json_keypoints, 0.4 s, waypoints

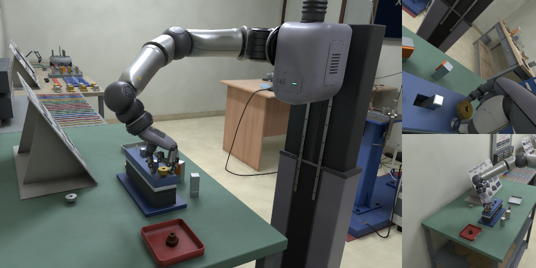R 493 -62 106, 1 0 -100, -78 62 0, 18, tips 14 18 104, 13 61 105, 5 37 55, -8 35 50. Base. Camera 886 547 436, -61 -73 -31, -78 63 5
{"arm": {"points": [492.3, -62.3, 226.1, 508.2, -73.9, 106.2, 478.1, -50.1, 106.0], "thumb": [13.5, 18.0, 104.4], "index": [12.8, 61.0, 105.2], "middle": [5.3, 37.0, 55.4], "ring": [-8.3, 35.3, 49.7]}, "base": [0.0, 0.0, 0.000]}

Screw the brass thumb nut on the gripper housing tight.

{"arm": {"points": [492.4, -60.8, 227.1, 511.1, -53.4, 107.1, 473.8, -67.6, 107.1], "thumb": [12.7, 17.1, 104.4], "index": [12.3, 61.9, 105.3], "middle": [5.3, 37.1, 60.4], "ring": [-8.3, 34.3, 54.7]}}
